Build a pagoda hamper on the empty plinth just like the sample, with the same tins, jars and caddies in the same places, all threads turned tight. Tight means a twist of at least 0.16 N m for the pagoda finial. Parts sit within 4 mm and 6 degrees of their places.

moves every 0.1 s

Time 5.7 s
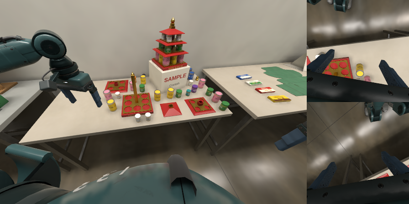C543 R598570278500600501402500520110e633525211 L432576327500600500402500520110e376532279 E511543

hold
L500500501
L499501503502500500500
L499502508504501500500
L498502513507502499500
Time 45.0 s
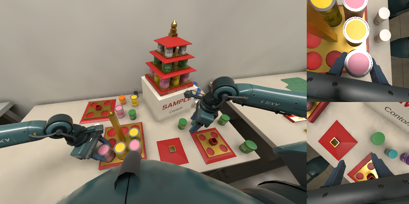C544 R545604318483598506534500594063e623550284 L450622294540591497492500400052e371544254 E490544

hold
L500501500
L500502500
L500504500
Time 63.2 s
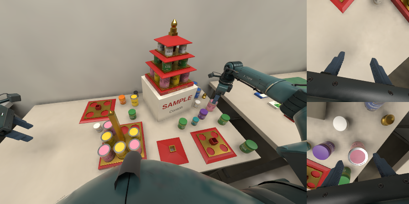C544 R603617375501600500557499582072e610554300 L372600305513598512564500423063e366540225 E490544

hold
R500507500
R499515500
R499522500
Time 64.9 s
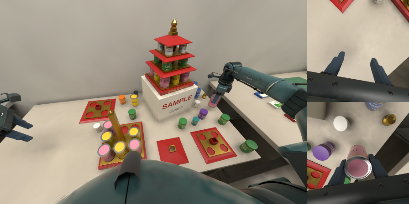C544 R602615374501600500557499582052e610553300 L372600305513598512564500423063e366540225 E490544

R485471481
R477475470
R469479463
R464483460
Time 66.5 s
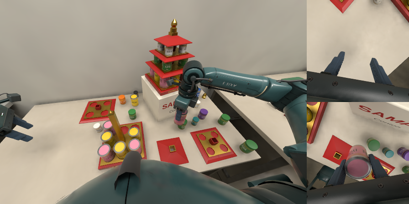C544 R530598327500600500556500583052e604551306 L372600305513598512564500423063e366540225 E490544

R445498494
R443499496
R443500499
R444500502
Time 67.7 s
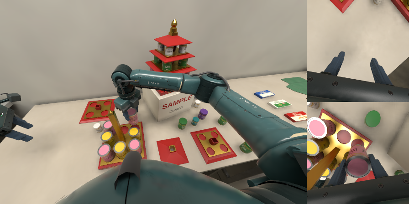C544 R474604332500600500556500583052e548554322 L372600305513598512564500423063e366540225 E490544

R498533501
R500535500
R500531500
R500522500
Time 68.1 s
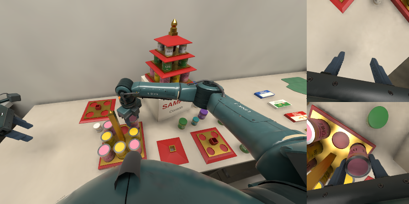C544 R474618332500600500556500583052e548561320 L372600305513598512564500423063e366540225 E490544

R501515499
R500506500
hold
R500499500
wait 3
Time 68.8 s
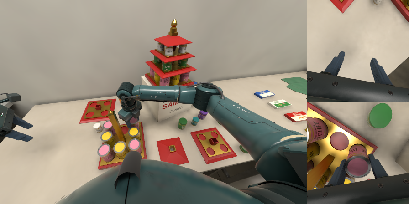C544 R474621332500600500556500583052e548563320 L372600305513598512564500423063e366540225 E490544

R500497500
R500496500
hold
hold
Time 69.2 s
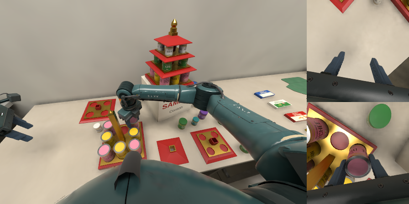C544 R474620332500600500556500583052e548562320 L372600305513598512564500423063e366540225 E490544

hold
R500500500501500501500
R500501500
R500502500
R500503500
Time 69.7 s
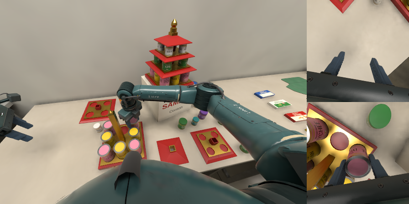C544 R474620332499600501556500583052e549563320 L372600305513598512564500423063e366540225 E490544

R500505500
R500505500
R500503500
hold
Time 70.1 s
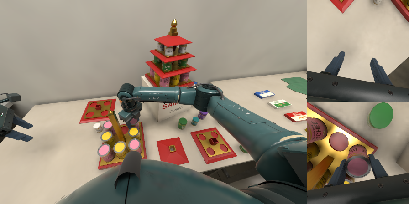C544 R474622332499600501556500583052e548563320 L372600305513598512564500423063e366540225 E490544

hold
R500501500500500500511 L506495506501500499500
R500499500 L514491513503500497509
R500491500 L526491523504500495500e501492514
R500481500 L536494530505500494500e502489524
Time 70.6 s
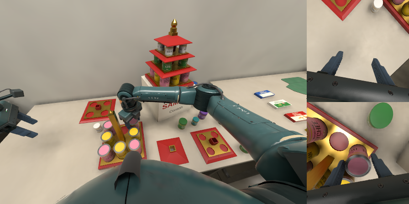C544 R474621332499600501556500583063e549563320 L378598310517597515564500423072e366539228 E490544

R500475500 L541497536505500495500
R502474499 L543500537504499495500
R508475499501502501500 L543501537504500495500
R518479497501503502500 L544502538505500495500
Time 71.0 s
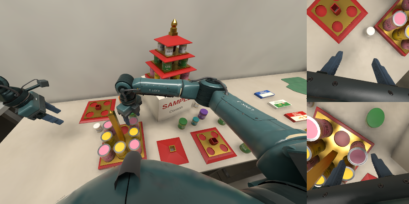C544 R475610332498600502557499582063e551558321 L396597326525595521564500423072e368535242 E490544

R531481495501504502500 L544503538505500495500
R541482493501505502500 L544504538504500495500e513495537
R546484491501505502500 L543505537504500495500
R549487491502505502500 L543505538504499495500
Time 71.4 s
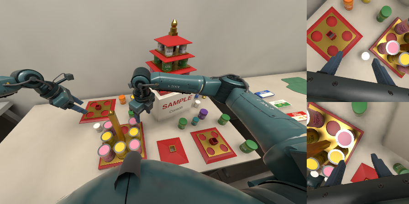C544 R491603329495600504562500578063e568556321 L414599342531591526564500423072e373533258 E490544

R550489491502505502500 L543506537504499495500
R550490491501505502500 L543507537505500495500
R551492490501505502500 L543507537505500495500
R551494490501505502500 L543508537505500495500e528507536
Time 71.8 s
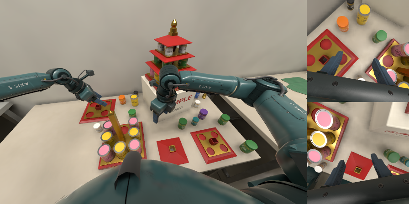C544 R512598325492599507568500573063e590554314 L432602357538587532564500423072e382536274 E490544

R552495491501505501500 L543508538504500496500
R551496491502504501500 L542509538504500496500
R547499491502504501500 L542510537505500495500
R543502492502504502500 L542511536505499495500
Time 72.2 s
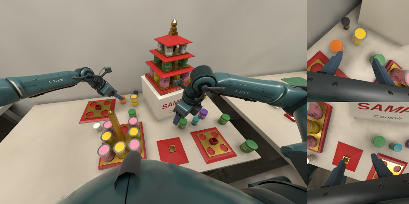C544 R533596321490599511573500569063e611552300 L450605373544582536564500423072e397541288 E490544

R536505494501504502500 L539512534505499495500
R528507495501504501500 L535513531505500495500
R516508497501503500500 L526514525505500495500
R508508499501502500500 L519513519504500496500
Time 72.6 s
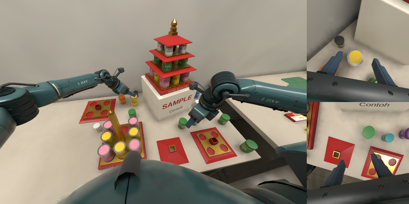C544 R545599319489598514576500565063e622550287 L465611386549577541564500423072e411550296 E490544

R503505500 L510513511
L504510504502500499500
R500500500 L500506501
hold
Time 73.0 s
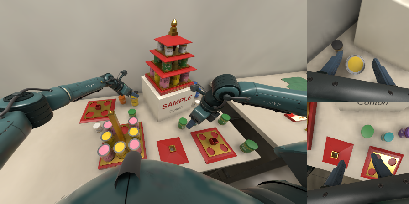C544 R546600319489598514577499564063e622550285 L468615389551574543564501424072e416555297 E490544

hold
hold
L499507500
L498515500
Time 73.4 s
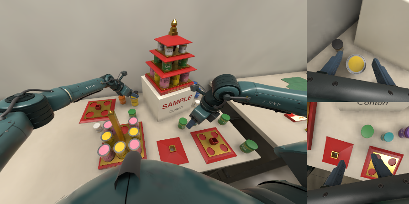C544 R546600319489598514577499564063e622550285 L468617389551574544564501424072e416555297 E490544

L499522499
L500523500
L500520500500499500500
L500516500500499500469
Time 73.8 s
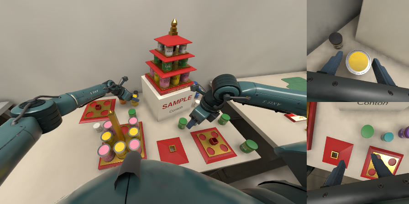C544 R546600319489598514577499564063e622550285 L467625389551574544565501424071e419561297 E490544

L500510500
L500505500
hold
hold
hold
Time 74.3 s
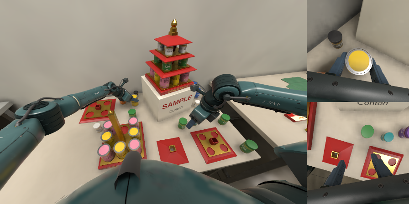C544 R546600319489598514577499564063e622550285 L467627389551574544565501424052e420563297 E490544

L499493499
L498484498500502500500
L492475492500504500500
L486473482500507500500
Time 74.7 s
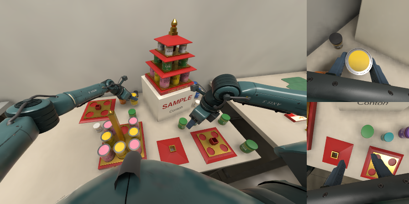C544 R546600319489598514577499564063e622550285 L466622387552574542563501422052e416559296 E490544

L478473472500509500500
L475473464500510499500
L477474459500510499500e456482475
L480475455500511500500
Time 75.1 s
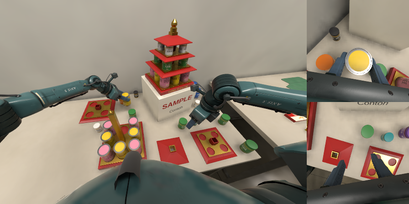C544 R546600319489598514577499564063e622550285 L457611373557574536552501415052e397552287 E490544

L486476452499511500500
L491478449499511500500
L498480448500512499500
L504482448500512499500
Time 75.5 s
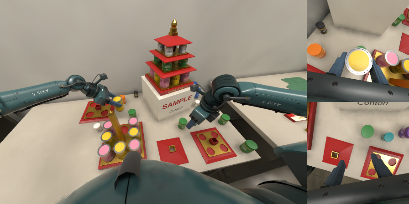C544 R546600319489598514577500564063e622550285 L453602353561574526538501408052e383547275 E490544

L510486450499511500500
L514491455499510500500e487491482
L514497462500509500500
L513501470500508499500
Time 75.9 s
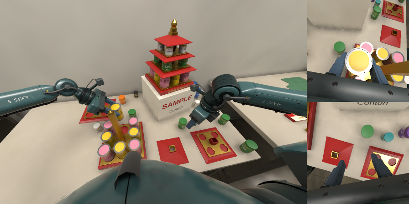C544 R546600319489598514577499564063e622550285 L458598334564575517525501403052e377543267 E490544

L509509482500506499500
L505517492500504500500
L502527497500502500500
L500534499
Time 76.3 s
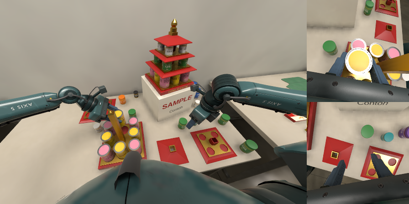C544 R546600319489598514577499564063e622550285 L460605329566574513518501402052e377547266 E490544

L500534500
L499529500
L500520500
L500513500
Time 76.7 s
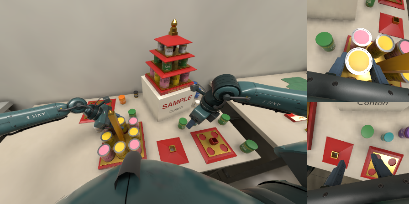C544 R546600319489598514577499564063e622550285 L460617329566574513518501402052e379553267 E490544

L500506500
hold
hold
L500500500
L500501500
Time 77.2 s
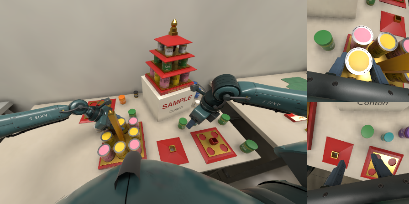C544 R546600319489598514577499564063e622550285 L460619329566574513518501402052e379554268 E490544

L500503500
L500504500
L500504500
L500504500
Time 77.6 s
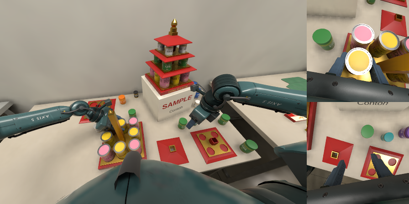C544 R546600319489598514577499564063e622550285 L460621329566574513518501402052e379555268 E490544

hold
hold
L500501500499500500511
hold
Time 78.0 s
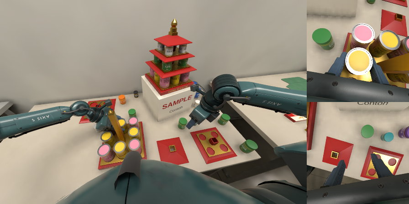C544 R546600319489598514577499564063e622550285 L460621329566574513518500402058e380555268 E490544

hold
hold
L500499500
L500490500
L500479500e497487499
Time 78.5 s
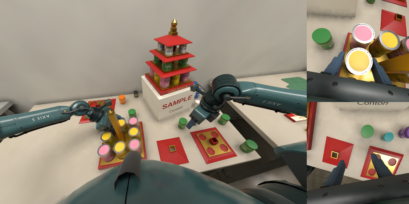C544 R546600319489598514577499564063e622550285 L460620329566574512518500402063e379554268 E490544

L499472500501500501500
L497471501500499502500
L488471504499496504500
L477471507498493507500
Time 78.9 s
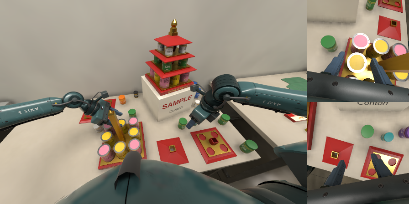C544 R546600319489598514577499564063e622550285 L458608329563576514521501402063e377547266 E490544

L466470509497491509500
L460469509497491510500
L455469505497491510500
L454469500496490510500
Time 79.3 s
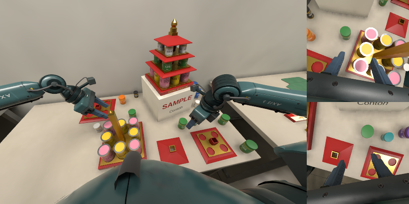C544 R546600319489598514577499564063e622550285 L442595332550585518533500406063e374539261 E490544

L454471494496490510500e492482480
L454471488495490511500e492482477
L456473480494490511500
L459475474494489510500
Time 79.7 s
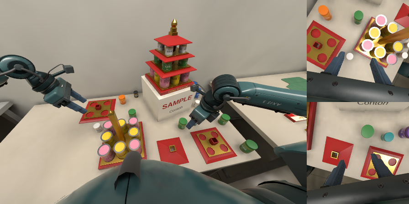C544 R546600319489598514577499564063e622550285 L423583328534592518547500412063e371532251 E490544

L463479470494489510500
L467484468494490510500
L475492471494492508500
L483498477495493506500
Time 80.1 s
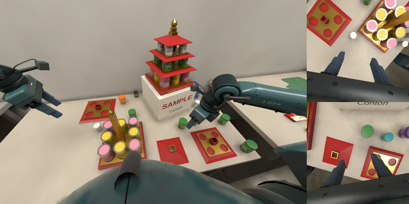C544 R546600319489598514577499564063e622550285 L409576315519597515560500420063e368531240 E490544

L491503486496495505500
L496505493497497503500
hold
hold
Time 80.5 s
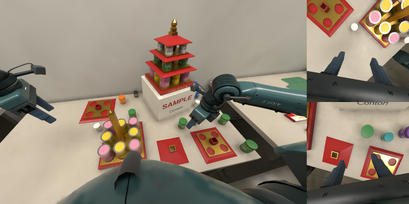C544 R546600319489598514577499564063e622550285 L406578311514598511564500423063e367532238 E490544

hold
L500501500
R500504500e501501500 L500505500e500502501
R500512500e501508500 L500512500e500509501
R500519500e501516499 L500519500e501517501
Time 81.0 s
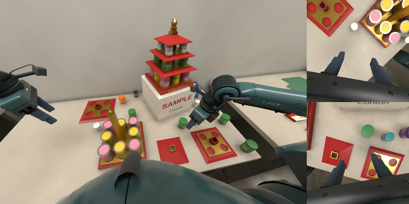C544 R546601319489598514577499564063e622549285 L406579311514598511564500423063e367532238 E490544

R500525500e500521499 L500525500e501522500
R500523500e500521500 L500523500e500521500
R500522500e500520500 L500521500e500520501
R500519500e500519500 L500518500e500518501
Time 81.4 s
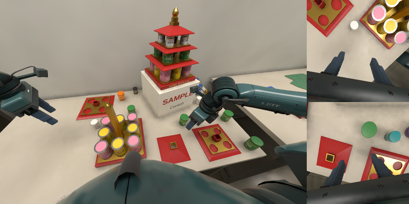C544 R546602319489598514577499564063e622550285 L406580311514598511564500423063e367533238 E490544

R500517500e500517500 L500517500e500517501
R500514500e500516500 L500515500e501516501
R500517500e500518500 L500517500e501518501
R500519500e500520500 L500519501e500519501
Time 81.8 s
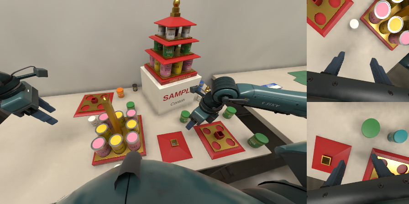C544 R546602319489598514577499564063e622550285 L406580311514598511564500423063e367532238 E490544

R500516500e500517500 L500517500e500517501
R500510500e500513500 L500510500e501514501
Re501508500
hold
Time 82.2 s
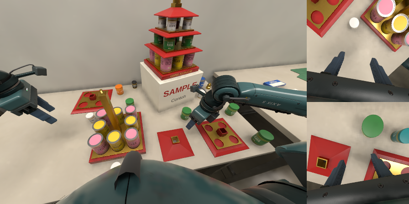C544 R546600319489598514577500564063e622549285 L406578311514598511564500423063e367532238 E490544

hold
hold
L500500500
L500497503501497499500
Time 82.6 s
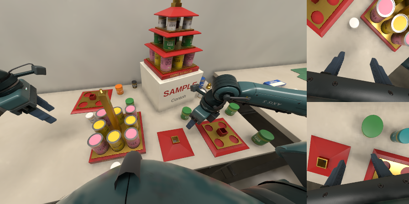C544 R546600319489598514577499564063e622549285 L406578311514598511564500423063e367532238 E490544

L500493507503494497500
L501493515505490495500
L501496523506487494486
L501501530507485494500
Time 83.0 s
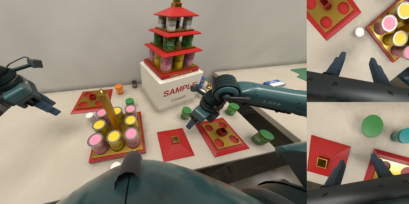C544 R546600319489598514577499564063e622549285 L407575319519596521575500434053e367532239 E490544

L500503535509484494500
L500506538509484494500
L500508539510484494500e503499513
L500510540510484495500e504498515
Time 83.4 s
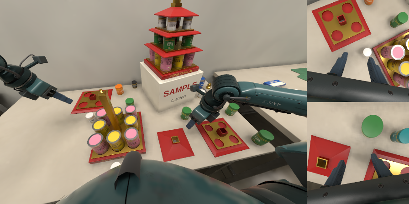C544 R546600319489598514577499564063e622549285 L407578335520590538589500454049e368532244 E490544

L499511540510484496500
L498513541510485496500
L498514541511484497500
L498514540511484497500
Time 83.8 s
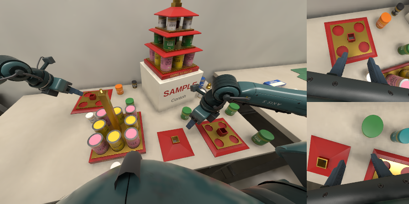C544 R546600319489598514577499564063e622549285 L406583352514583554597500475049e371533252 E490544

L498515539511484498500
L496517538511484499500
L497518536511484500500
L497518532511485500500
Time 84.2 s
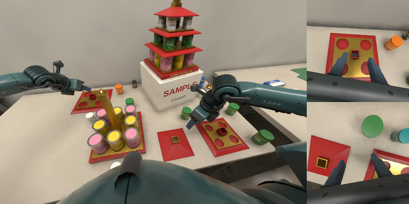C544 R546600319489598514577499564063e622549285 L405590367501573568600500498049e375536261 E490544

L498518527510486500500e511511521
L497516520509488500500e509510516
L498514513507490501500
L498512506504494501500
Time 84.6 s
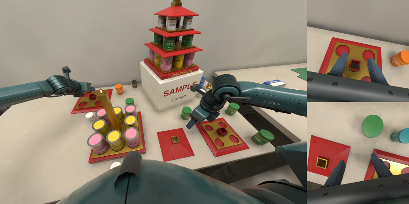C544 R546600319489598514577499564063e622549285 L404596375490565575599500514049e378540268 E490544

L500510502
L499506500501499500500
hold
hold
hold
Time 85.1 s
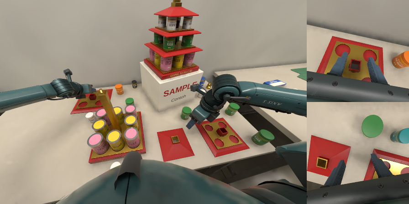C544 R546600319489598514577499564063e622549285 L404599375489564576599500515049e379542269 E490544

L500507500
L500514500
L500519500
L500519500
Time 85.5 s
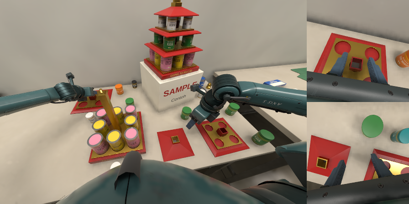C544 R546600319489598514577499564063e622549285 L404604375489564576599500515049e379545270 E490544

L501518499
L500514500500500500469
L500508500
L500504500
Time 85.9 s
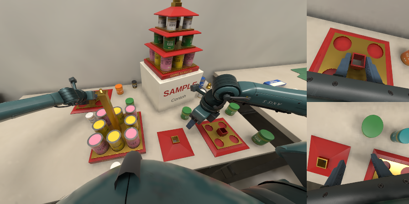C544 R546600319489598514577499564063e622549285 L404609375489564576599500515031e380548270 E490544

L501502500
hold
hold
L500491500e499493499
L501479500500501500500e497485497
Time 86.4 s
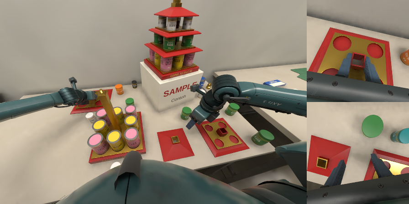C544 R546601319489598514577499564063e623550285 L404608375489565576599500515030e380548270 E490544

L502462500500504500500
L503453497500506500500
L505446495500507500500
L508447493500508500500
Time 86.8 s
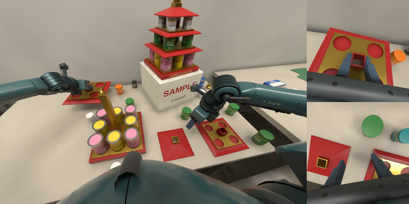C544 R546600319489598514577499564063e622549285 L406588373495565576600500506030e377539266 E490544

L512446491501510500500e494476486
L514448487501512500500
L517451483500514500500
L520452481500515500500
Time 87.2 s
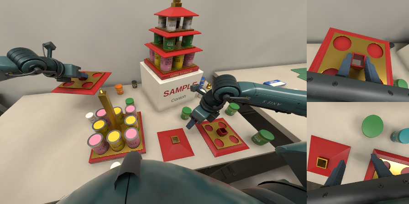C544 R546600319489598514577499564063e622549285 L412567367509565576599500488030e375530260 E490544

L524455478500516500500
L526458475500517500500
L528463472500518500500
L529467471501519500500e497493488
